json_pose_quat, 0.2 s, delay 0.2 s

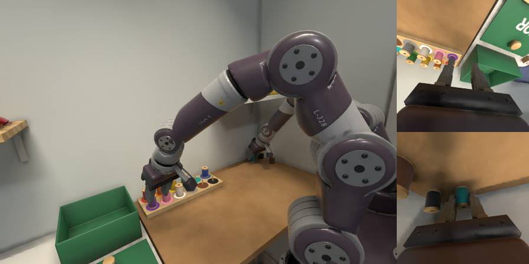R 596 -252 829, 56 -9 -83, 14 99 -1, 33. L 413 374 942, 46 9 -88, -18 98 1, 41. Base. Camera -58 519 1246, 81 -52 -25, -55 -83 -7
{"right": {"position": [0.596, -0.252, 0.829], "rotation": [0.294, 0.068, 0.953, -0.024], "gripper": 0.033}, "left": {"position": [0.413, 0.374, 0.942], "rotation": [0.239, -0.088, 0.967, 0.025], "gripper": 0.041}, "base": [0.000, 0.000, 0.000]}

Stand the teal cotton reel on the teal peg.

{"right": {"position": [0.593, -0.251, 0.832], "gripper": 0.029}}
